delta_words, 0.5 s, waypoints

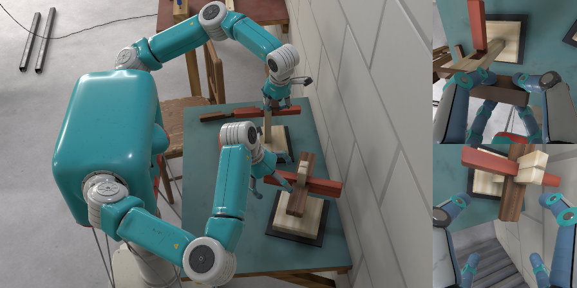R 78 943 725, 40 91 10, 60 -18 -78, 105, tips 0 -59 123, 59 0 124, 0 59 123, -59 0 123. L 108 955 1033, -7 97 24, 73 21 -65, 29, tips 0 22 122, 23 0 123, 0 -21 122, -21 0 122. Base. Camera 1252, -6 74 67, 100 8 0

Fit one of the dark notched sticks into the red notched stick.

R open 1t500501500i500500500m500500500r500500500 L left 1 down 50 tipaway 0 close 15t500472481i459501464m503538473r537501474
